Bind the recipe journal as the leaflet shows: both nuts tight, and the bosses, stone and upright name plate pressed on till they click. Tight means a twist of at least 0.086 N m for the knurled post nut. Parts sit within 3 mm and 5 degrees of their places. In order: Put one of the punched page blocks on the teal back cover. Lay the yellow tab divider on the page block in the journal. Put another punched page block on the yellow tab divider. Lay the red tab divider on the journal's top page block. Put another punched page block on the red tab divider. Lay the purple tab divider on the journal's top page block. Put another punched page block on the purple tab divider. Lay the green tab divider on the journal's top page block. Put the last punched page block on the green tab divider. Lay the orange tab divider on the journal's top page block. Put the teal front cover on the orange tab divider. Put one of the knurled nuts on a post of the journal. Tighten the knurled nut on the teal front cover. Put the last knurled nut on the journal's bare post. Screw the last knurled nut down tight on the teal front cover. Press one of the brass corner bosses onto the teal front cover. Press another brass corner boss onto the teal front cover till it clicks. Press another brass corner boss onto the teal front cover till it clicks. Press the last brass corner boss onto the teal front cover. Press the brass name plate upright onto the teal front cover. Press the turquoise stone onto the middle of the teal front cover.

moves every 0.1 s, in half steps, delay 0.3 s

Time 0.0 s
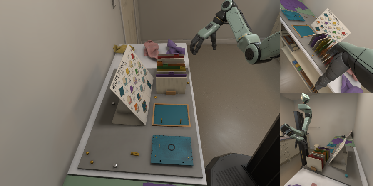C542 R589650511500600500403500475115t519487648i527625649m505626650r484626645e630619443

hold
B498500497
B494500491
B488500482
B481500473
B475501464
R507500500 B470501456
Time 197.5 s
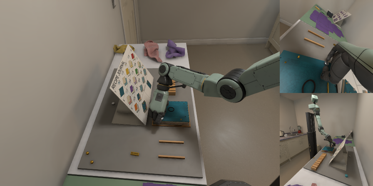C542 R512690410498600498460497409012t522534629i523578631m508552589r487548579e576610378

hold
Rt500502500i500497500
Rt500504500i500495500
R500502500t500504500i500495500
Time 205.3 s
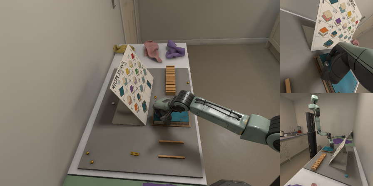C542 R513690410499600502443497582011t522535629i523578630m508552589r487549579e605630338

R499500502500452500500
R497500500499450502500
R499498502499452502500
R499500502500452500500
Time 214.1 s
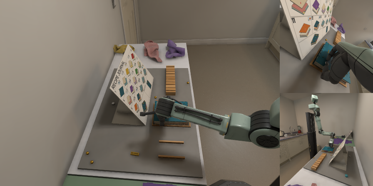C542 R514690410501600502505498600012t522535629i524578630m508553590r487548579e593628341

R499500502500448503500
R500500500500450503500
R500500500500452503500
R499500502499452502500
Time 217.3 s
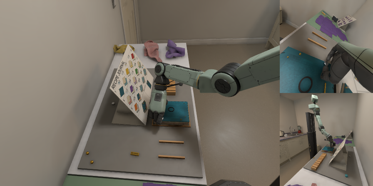C542 R512690410499600497467497406011t522535629i524578630m508553590r487548579e571606381

R500502500
Rt501504497i501494496m500500499r500500499
Rt501515493i502487491m500499496r500500497
Rt502523489i504481487r500500496
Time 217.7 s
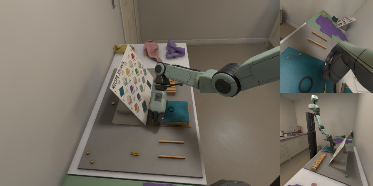C542 R512690409499600497467497406005t522538629i524572631m508553590r487548579e571606381

Rt502518491i503484490m500500496
Rt502518492i503483491m500500496r500500497
Rt502519490i503481488m500500496r500500497
R503500500500510500500t503521489i500479487m500500496r500500497
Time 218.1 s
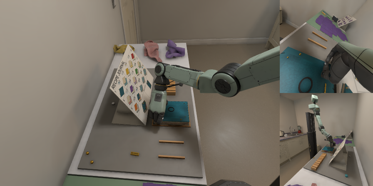C542 R512690409499600497467497406003t522539628i524570630m508552586r487549577e571606381

R502500501500536500500m500500496r500501497
R500500503500558500500t506521489m500500496r500501497
R502500504500568500500m500500496r500501497
R502502504502576501500
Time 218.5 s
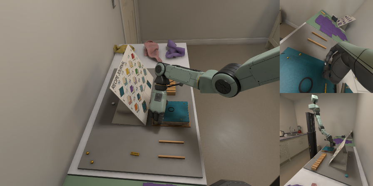C542 R512690409499600497464497407002t520539628i525570630m508552582r487549573e572607380

R502502504502580501500t507521488m500501498r500501498
R503502502499582502500
R503502502499580502500
R503500502502574501500i504480487m500501500r499501499
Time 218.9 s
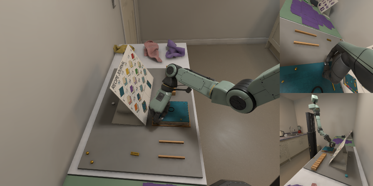C542 R512690410499600498424498435002t520539628i525569630m508552577r487550569e585618369

R504500501502568501500
R503500500502564501500
R503500500502560501500
R503500500502554501500
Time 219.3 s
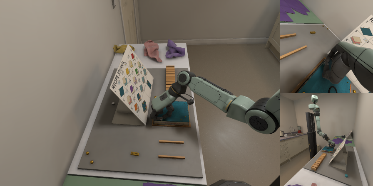C542 R512690410498600499401498489003t520539628i525569630m508553576r487551568e597626353

R503500500500552500500
R501500498500550500500
R501500498502550501500
R502500497502548501500
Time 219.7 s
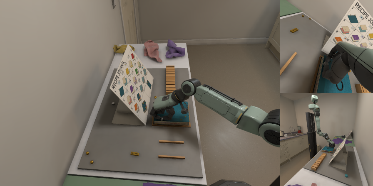C542 R513690411497600501406497533003t520540628i525569630m508554576r486551568e604629343

R502500497500548500500
R501500498500548500500
R501500498500550500500
R501500498500550500500
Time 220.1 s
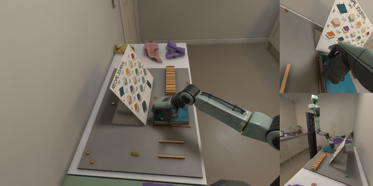C542 R513690411498600502425497566003t520540628i525569631m508554576r486551568e606630338

R500500497501550498500t507522488
R500500497501554498500
R500500497498560499500
R500500497498564499500
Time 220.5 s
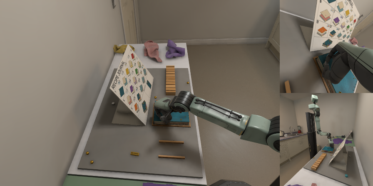C542 R513690411498600503455497589003t520539628i525569630m508554576r486551568e605630338

R500502497500568500500
R500502497498574499500
R498502496498580499500
R498502496498584499500
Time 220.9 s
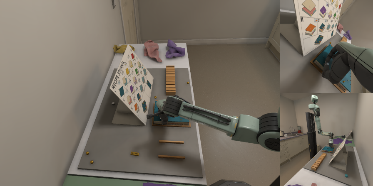C542 R514690410500600503498497600003t520540628i525569630m508554576r486551568e596628340

R498502496498586499500
R497500498497582498500
R497500498497576498500
R498500499497562498500t508522487i504480488
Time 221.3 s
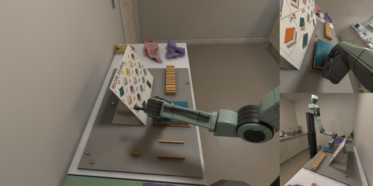C542 R514690410500600503555497584003t520540628i525569630m508554576r486551568e579623346

R498500499497534498500
hold
hold
R500500500
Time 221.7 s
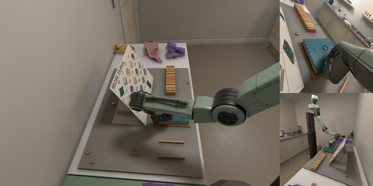C542 R514690409503600502591497542003t520539628i525569630m508554576r486551568e561611356

Rt505514493i503488493
Rt500503499i500498499
Rt500499500i499500500
Rt499499500i499501500
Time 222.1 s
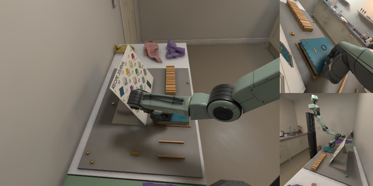C542 R514690409503600501592496538003t521539629i524569630m508554576r486551568e559610357

Rt500499500i500501500
Rt500499500i500501500
Rt500495500i499504499
Rt501493500i499508499m500499505r500498505
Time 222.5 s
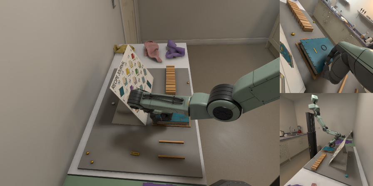C542 R514690409503600501592497538005t521538629i524570631m508554576r486551568e559610357

Rt501495500i499508500m500498509r500499506
Rt501500500i499504500m500498509r501499506
R500500500500488500500t501503500m499500507r501499507
R500500500502460501500i500499500m499500505
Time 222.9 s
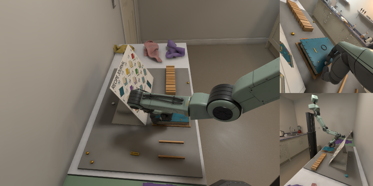C542 R514690409503600501592497538013t521532629i524576630m508553579r486550570e559610357

R503500500502436501500r500499505
R504500501500424500500m500500502
R503500502500416500500
R503500502502414501500
